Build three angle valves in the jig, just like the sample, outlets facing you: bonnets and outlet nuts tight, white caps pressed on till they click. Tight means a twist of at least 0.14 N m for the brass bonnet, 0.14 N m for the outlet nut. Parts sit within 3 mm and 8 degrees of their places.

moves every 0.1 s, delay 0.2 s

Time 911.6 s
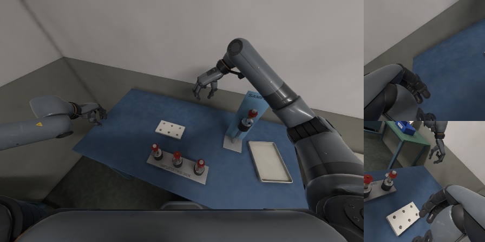C551 R530595368499600499400499495035t517522624i526573625m506573625r487540567e591575298 L397617347499600501497501400027t517475624i525432624m506431624r487460567e372528246 E500552

R562495510
R562500509
R562506506499503499500
R560513503500506499500
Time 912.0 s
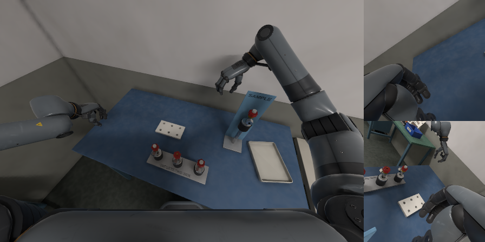C551 R557591373500600499401500489035t517522624i526573625m506573625r487540567e597569296 L397617347499600501497501400027t517475624i525432624m506431624r487460567e372528246 E500552

R556525498500511499500
R549536493500517500500
R539545488500520500500e523515466
R531551486500521499500
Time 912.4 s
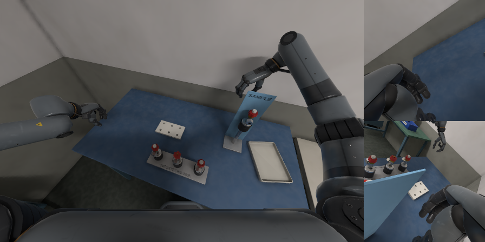C551 R582600373499600499400499502035t517522624i526573625m506573625r487540567e603568291 L397617347499600501497501400027t517475624i525432624m506431624r487460567e373528246 E500552

R526555486500520499500
R521558488500518500500
R515560492500513500500
R509560495500508500500
